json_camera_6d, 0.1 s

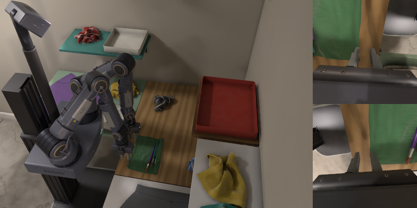R -176 302 1652, 5 72 70, 97 12 -19, 25. L -145 202 1752, 6 72 69, -97 -12 20, 25. Base. Camera 2154, -2 -71 -70
{"right": {"position": [-0.176, 0.302, 1.652], "rotation": [0.220, -0.687, 0.692, 0.974, 0.117, -0.193], "gripper": 0.025}, "left": {"position": [-0.145, 0.202, 1.752], "rotation": [-0.221, 0.687, -0.692, -0.974, -0.115, 0.197], "gripper": 0.025}, "base": [0.000, 0.000, 0.000]}

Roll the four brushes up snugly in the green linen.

{"right": {"position": [-0.169, 0.302, 1.649], "rotation": [0.220, -0.686, 0.694, 0.974, 0.114, -0.196], "gripper": 0.025}, "left": {"position": [-0.137, 0.201, 1.751], "rotation": [-0.222, 0.688, -0.691, -0.973, -0.116, 0.197], "gripper": 0.025}, "base": [0.000, 0.000, 0.000]}
